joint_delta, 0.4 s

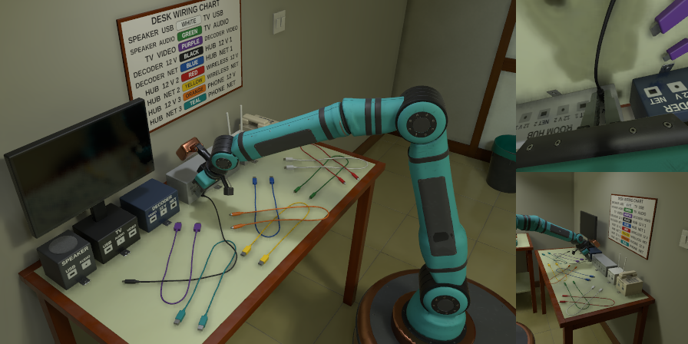R joints 20 12 102 -19 37 34, 803 -309 54, 40 -34 -85, 66 75 0, 10. Base. Camera 723 928 915, -8 -84 -54, -100 9 0

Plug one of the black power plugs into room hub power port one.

R504510485504502493490 B500500500
